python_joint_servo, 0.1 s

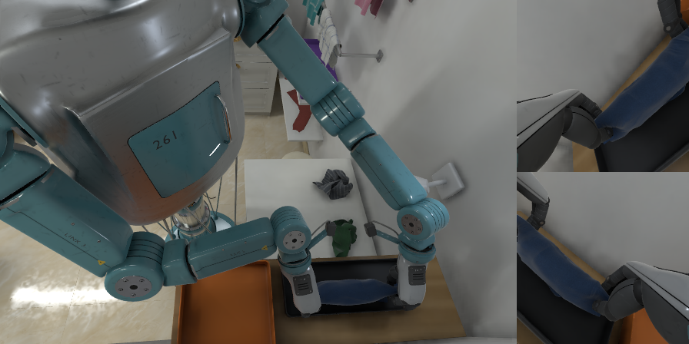R joints 35 -1 -56 82 -9 -95 95, 478 -11 410, 11 15 -98, 77 -64 -1, 0, tips 16 39 123, 22 54 125, 4 53 124. L joints 55 12 -47 46 53 -52 -29, 621 136 419, 8 10 -99, -71 70 2, 1, tips 17 -41 123, 20 -57 124, 4 -57 124. Torso joints 604. Base. Camera 403 -169 1079, -29 42 -86, 75 66 8
right.servo_j([0.608, -0.016, -0.979, 1.433, -0.163, -1.664, 1.658])
right.gripper.move(0.000)
right.move_thumb(0.016, 0.039, 0.123)
right.move_index(0.022, 0.054, 0.125)
right.move_middle(0.004, 0.053, 0.124)
left.servo_j([0.965, 0.217, -0.818, 0.811, 0.930, -0.906, -0.509])
left.gripper.move(0.001)
left.move_thumb(0.017, -0.041, 0.123)
left.move_index(0.020, -0.057, 0.124)
left.move_middle(0.004, -0.057, 0.124)
torso.move(0.604)
base.move(0.000, 0.000, 0.000)

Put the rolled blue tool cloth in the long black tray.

right.servo_j([0.599, -0.027, -0.980, 1.435, -0.159, -1.671, 1.664])
right.move_thumb(0.017, 0.051, 0.119)
right.move_index(0.021, 0.045, 0.121)
right.move_middle(0.005, 0.049, 0.122)
left.servo_j([0.948, 0.241, -0.819, 0.853, 0.926, -0.922, -0.493])
left.gripper.move(0.000)
left.move_thumb(0.016, -0.050, 0.119)
left.move_index(0.020, -0.048, 0.121)
left.move_middle(0.004, -0.055, 0.123)
